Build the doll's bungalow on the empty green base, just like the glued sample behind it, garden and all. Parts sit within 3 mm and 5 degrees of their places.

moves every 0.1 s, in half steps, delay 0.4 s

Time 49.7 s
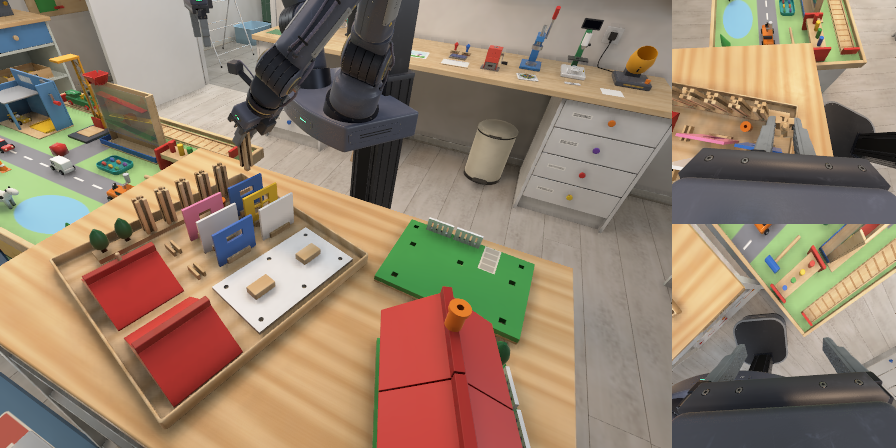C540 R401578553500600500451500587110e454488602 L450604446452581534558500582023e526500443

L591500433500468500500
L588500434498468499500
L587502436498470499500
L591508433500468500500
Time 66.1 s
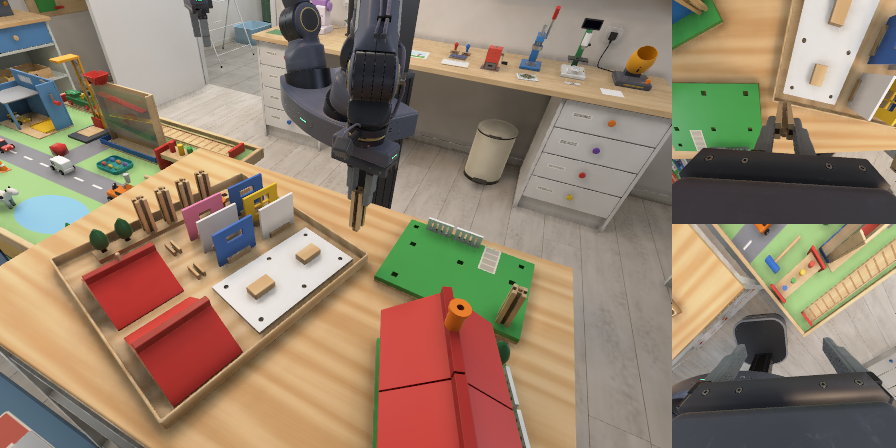C540 R401578553500600500451500587110e454488602 L519606389500600501417500556023e522497448

L593512443500496500500
L588514447500496500500
L577518454498496499500
L554530469
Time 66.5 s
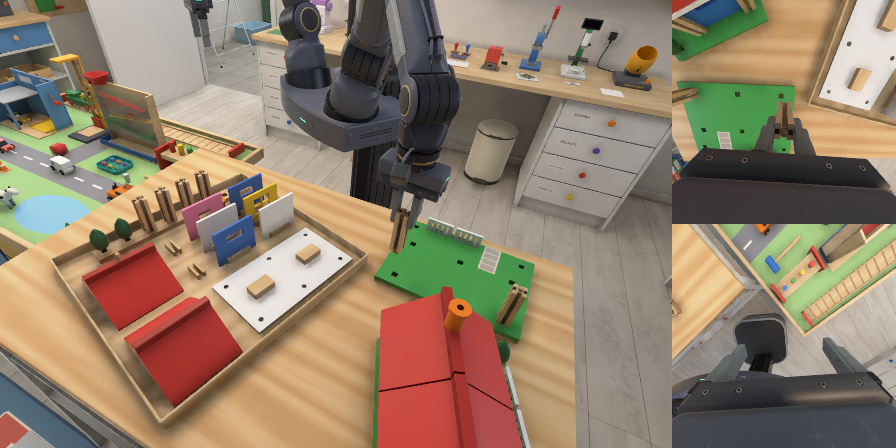C540 R401578553500600500451500587110e454488602 L538609377500600500415500553023e525504438

L531540484500498500500
L513538494
L504526499
L501512503498500499500
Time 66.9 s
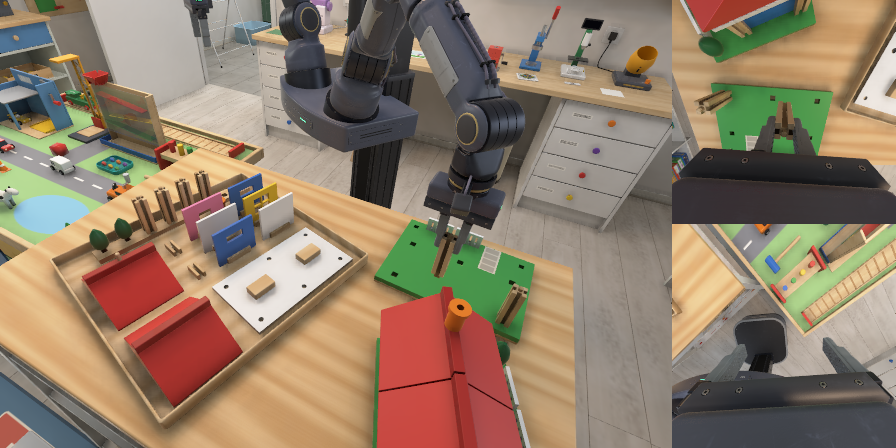C540 R401578553500600500451500587110e454488602 L557613365500600500414500551023e530516428

hold
L499498504
hold
hold
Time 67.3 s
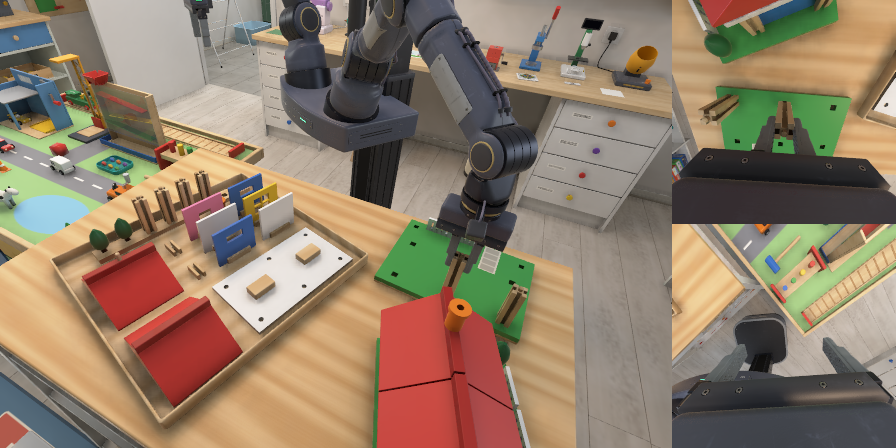C540 R401578553500600500451500587110e454488602 L561620362500600501414500550023e533522423

hold
hold
hold
hold
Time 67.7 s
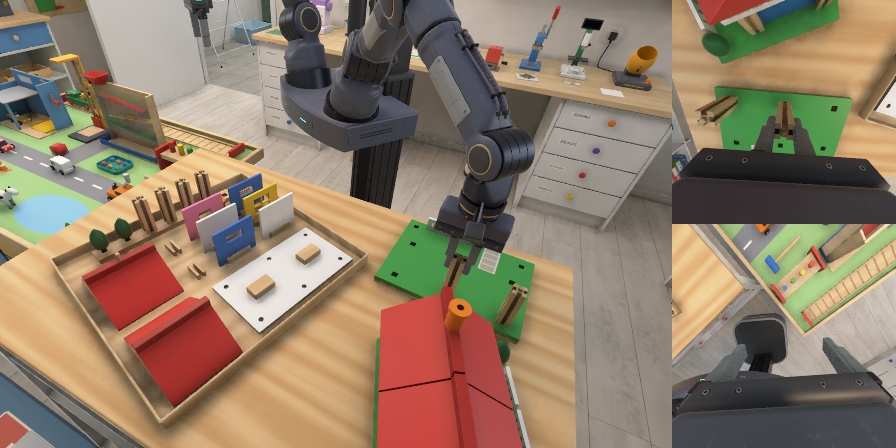C540 R401578553500600500451500587110e454488602 L561621362500600500414500550023e533522423

hold
L501496504
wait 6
L501504503
L501508503
L501510503
L501508503
L501506503
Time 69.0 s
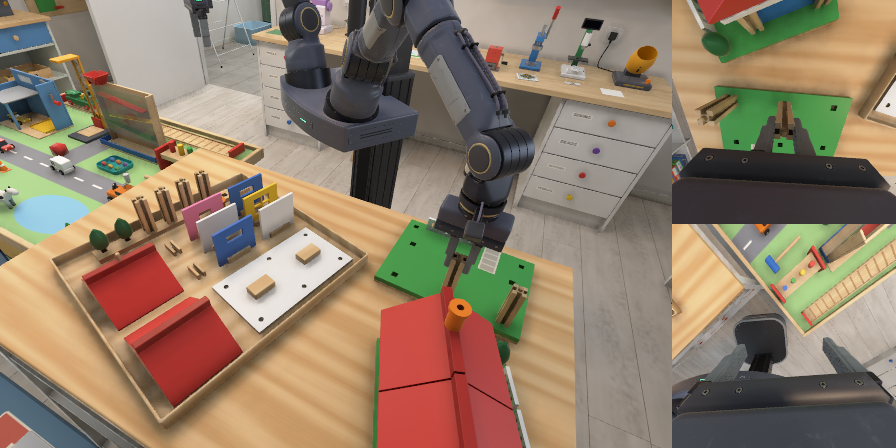C540 R401578553500600500451500587110e454488602 L561621363500600500414500550023e533522424

L501506503
L501510503
L501512503
L499510502
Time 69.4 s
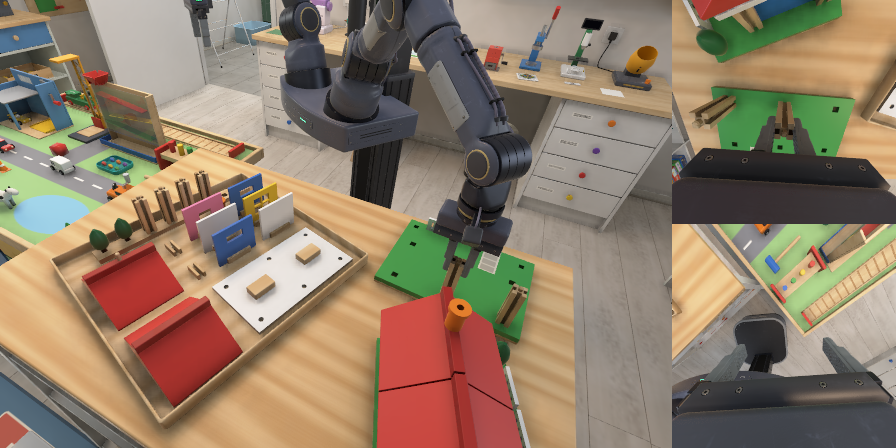C540 R401578553500600500451500587110e454488602 L561624363500600500414500550023e533523423

L499508502
hold
hold
hold
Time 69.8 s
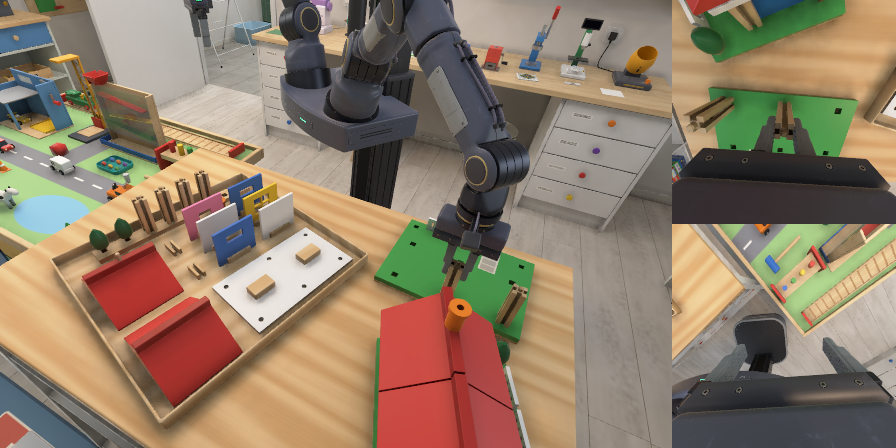C540 R401578553500600500451500587110e454488602 L561626363500600500414500550023e533524422

L499504502500500500512
hold
hold
hold
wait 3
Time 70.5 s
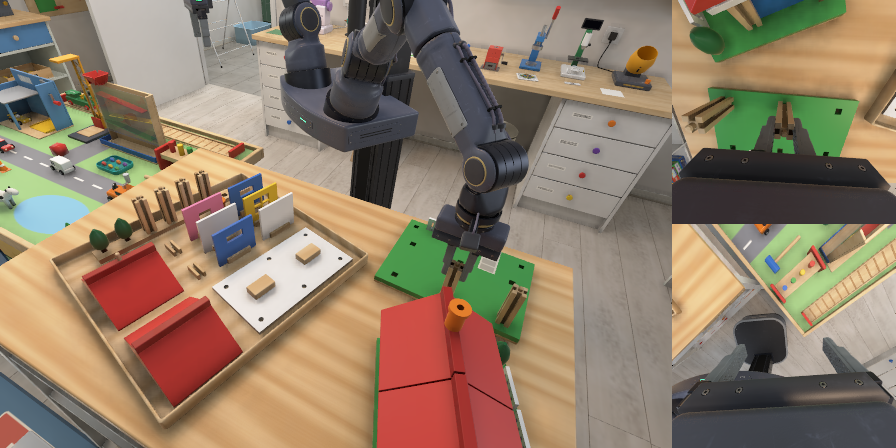C540 R401578553500600500451500587110e454488602 L561626363500600500414500550023e533525422

hold
L501478503
L501454503e491480512
L493430506
L481424512
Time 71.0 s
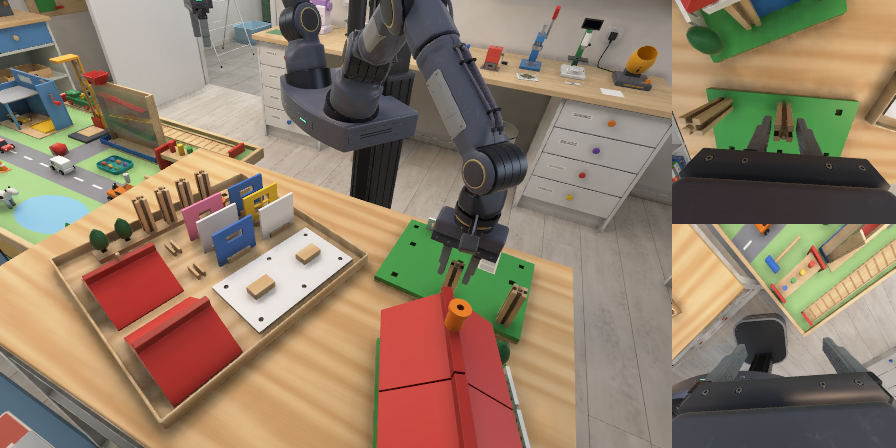C540 R401578553500600500451500587110e454488602 L561627363500600500414500550035e533525422

L451444529500502500500
L420472545500504500500
L402488553500506500500
L398494556
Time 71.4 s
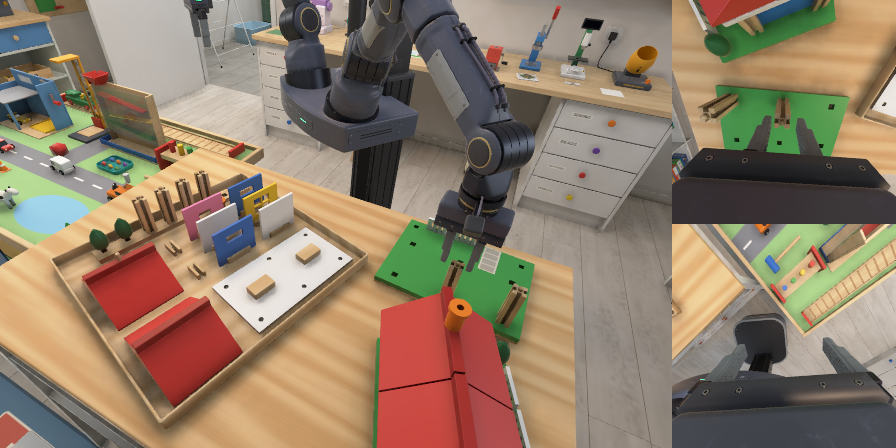C540 R401578553500600500451500587110e454489602 L560617363500600500414500550035e531521424

L400498557500504500500
L398498556502506501500
L398496556
L401496555500504500500
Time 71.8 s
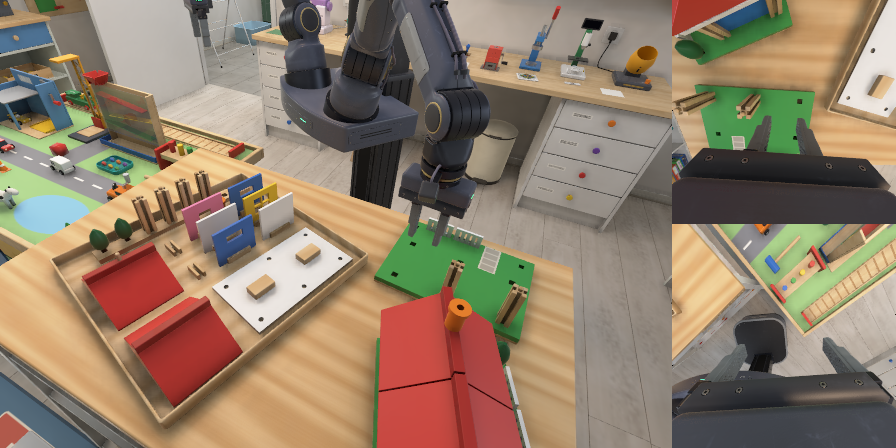C540 R401578553500600500451500587110e454489602 L542611372501600500415501553035e525509433

L403496556499506502500
L400498557
L398498556500504500500
L400498553500506500500
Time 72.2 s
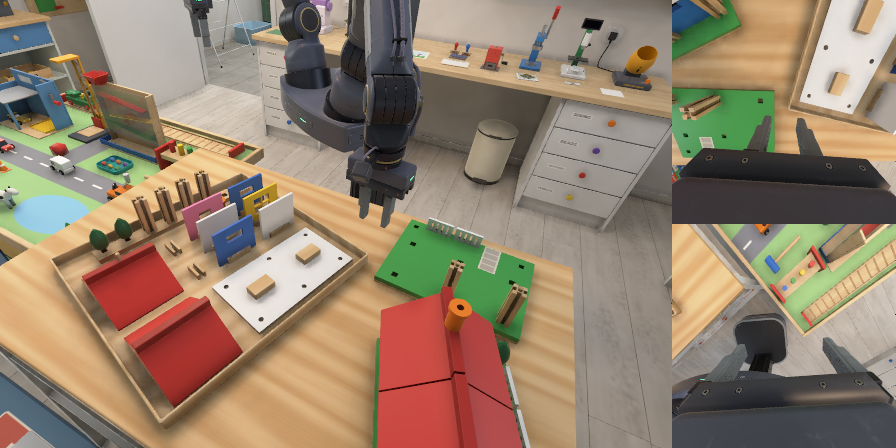C540 R401578553500600500451500587110e454489602 L520611384501600500417500555035e520502442

L399496555
L401496555502504501500
L398498556502506501500
L402498553500506500500
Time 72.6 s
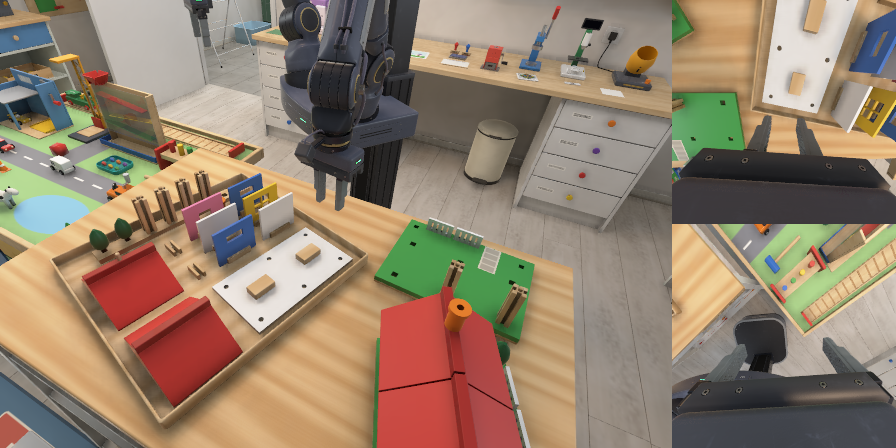C540 R401578553500600500451500587110e454489602 L499611395501600499419501558035e515497448

L399498555
L399498555499504502500e446504521
L399498555499506502500
L399496555500506500500
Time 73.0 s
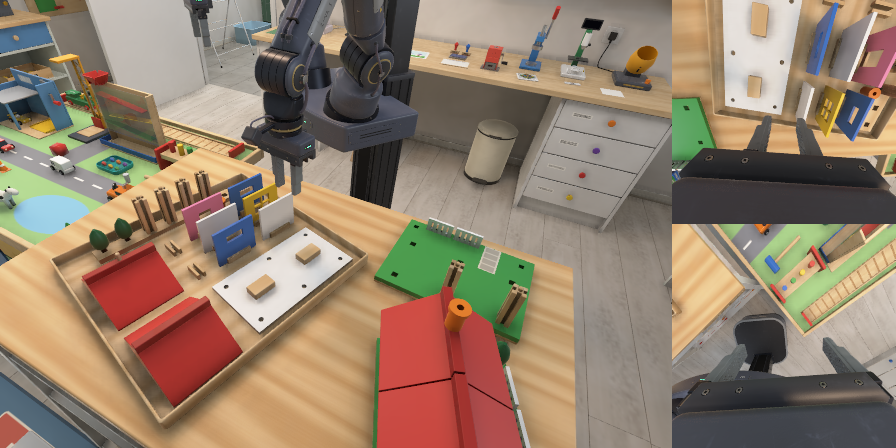C540 R401578553500600500451500587110e454489602 L477610407500600500421500562035e508496452

L398496556502504501500
L402498553502504501500
L407498551499504502500
L412500549499504502500
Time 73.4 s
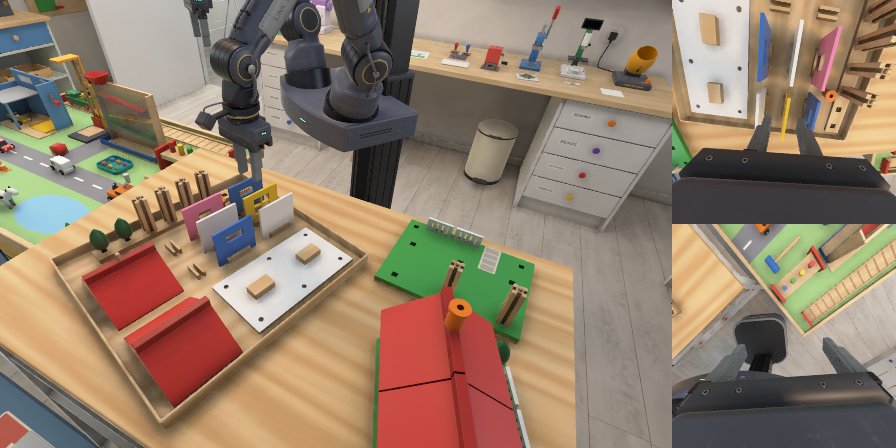C540 R401578553500600500451500587110e454488602 L455610418500600499423501564035e498497457

L430508540499504502500
L449518528
L471524515
L490522505
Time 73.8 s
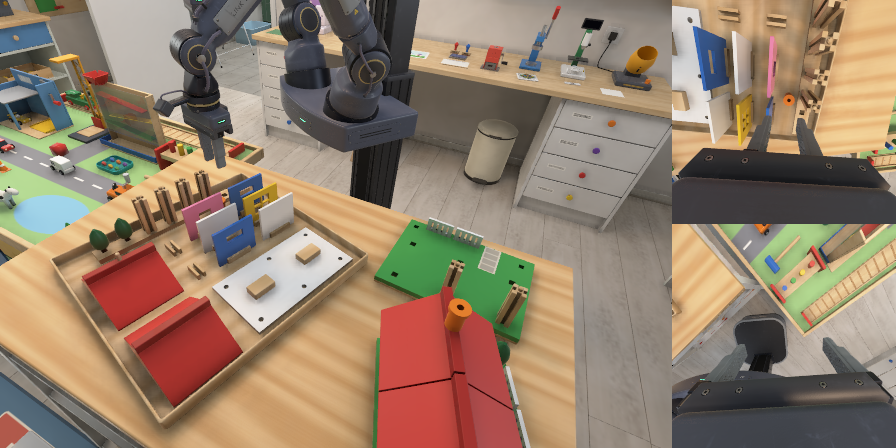C540 R401578553500600500451500587110e454488602 L434610429500600500425500566035e486500461

L499514502
hold
hold
hold
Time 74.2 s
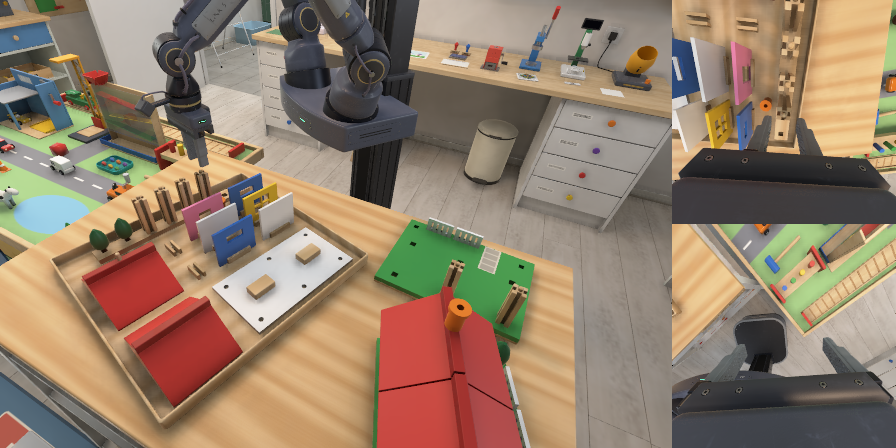C540 R401578553500600500451500587110e454488602 L424614434500600500426500567035e477504464

hold
hold
L503500499
hold
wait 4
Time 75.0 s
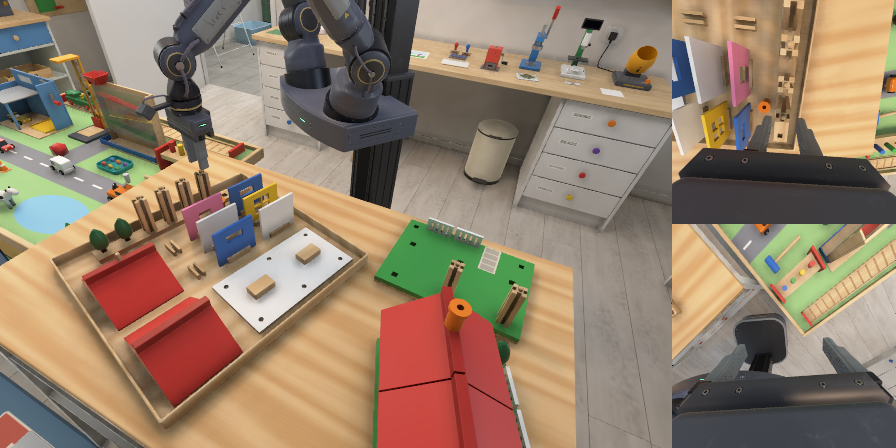C540 R401578553500600500451500587110e454488602 L424615434500600500426500567035e476505463

hold
L503514499
L503530499500502500500
L503542499
L502544501
L502536501
L502524501500500500500
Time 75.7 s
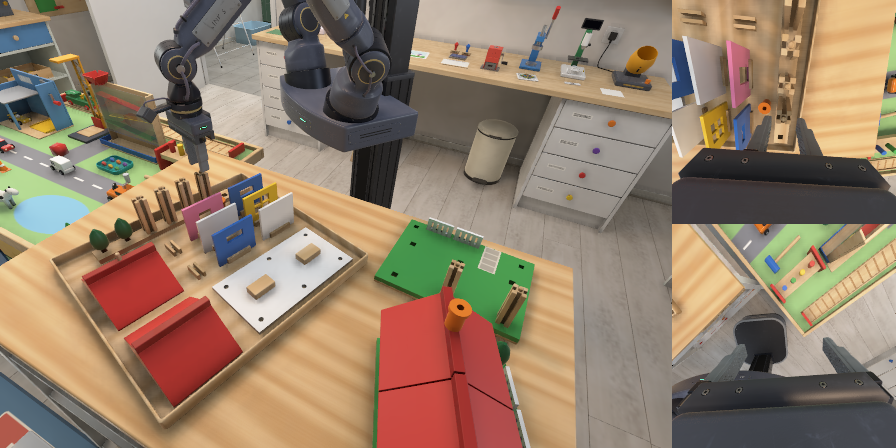C540 R401578553500600500451500587110e454488602 L425618434500600500426500568035e476505463

L504512499
hold
L502498501
hold
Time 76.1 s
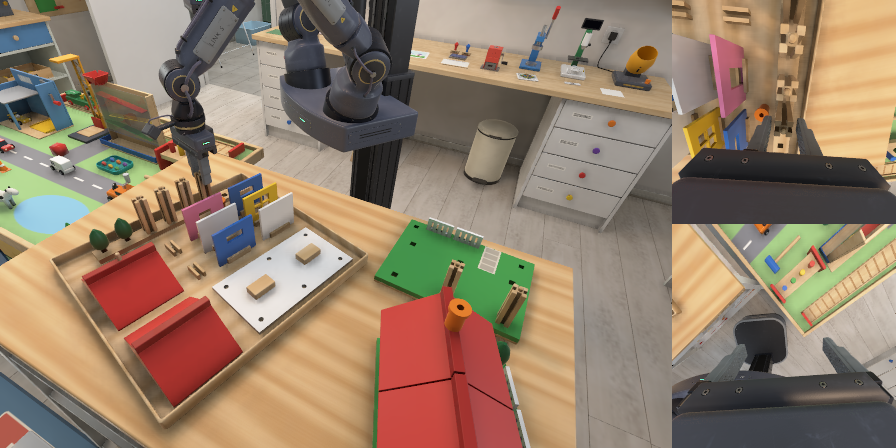C540 R401578553500600500451500587110e454488602 L424626434500600500427500568035e472510461

L500498500500500500465
hold
hold
hold
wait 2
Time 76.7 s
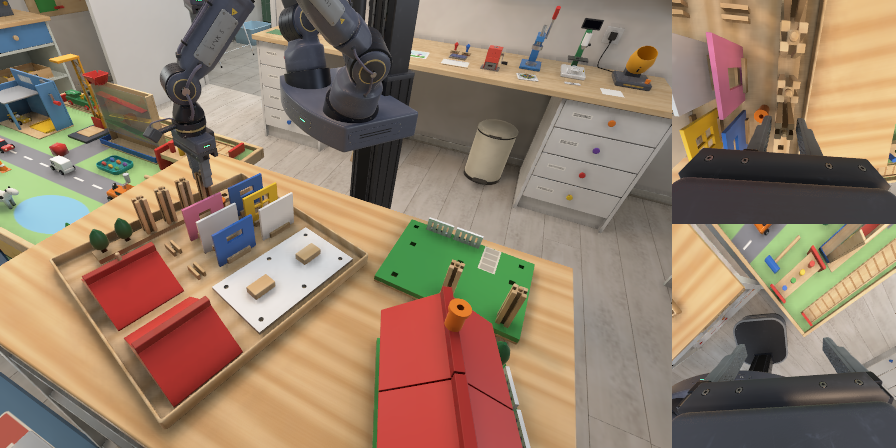C540 R401578553500600500451500587110e454488602 L425627434500600500427500568035e471511461

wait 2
L502480501
L504460499
L515436495
L530424488500498500500
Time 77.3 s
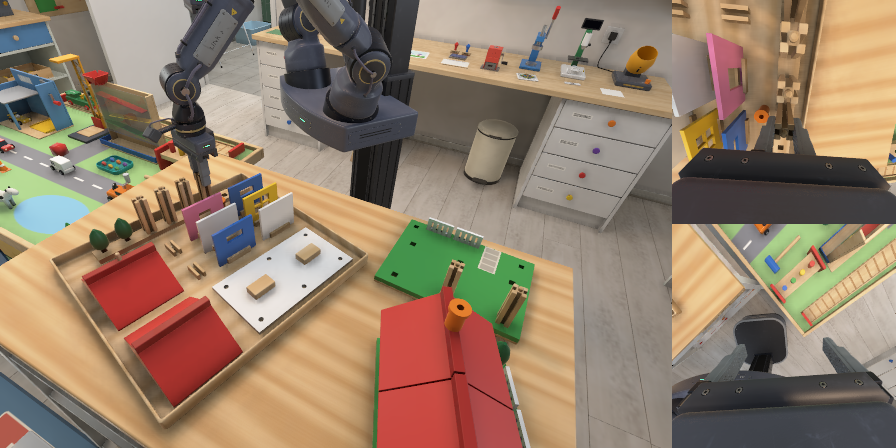C540 R401578553500600500451500587110e454488602 L425627434500600500427500568023e471511461

L547420477500496500500
L562424470
L576438462501496498500
L583456458501494498500
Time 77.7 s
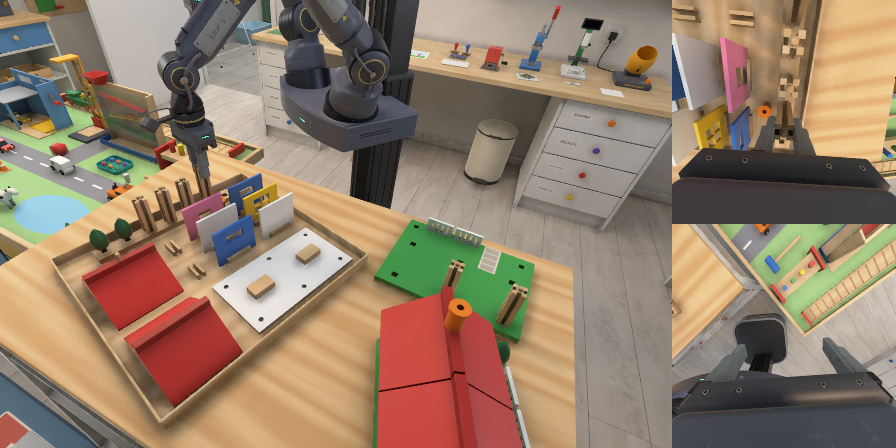C540 R401578553500600500451500587110e454488602 L426619433500600500427500568023e475506462

L589476456
L594492452500496500500
L599498451500494500500
L599498451500494500500
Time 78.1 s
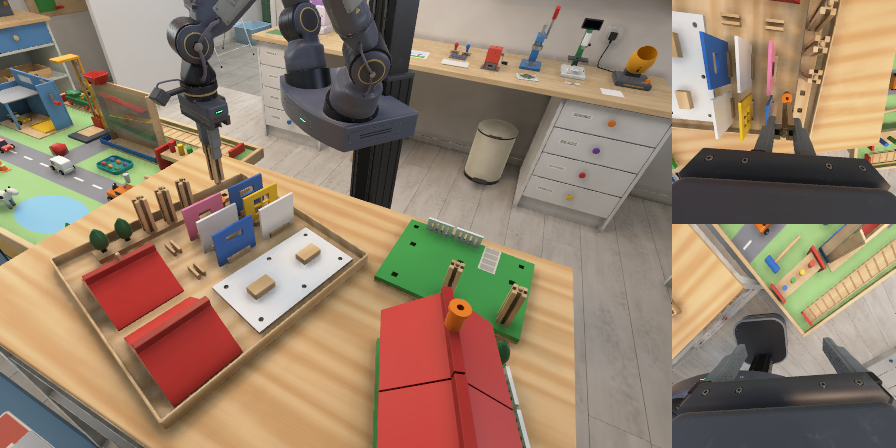C540 R401578553500600500451500587110e454488602 L438604427500600500425500566023e490497462

L596498452500494500500
L597502450500494500500
L596506452500494500500
L596512452498494499500
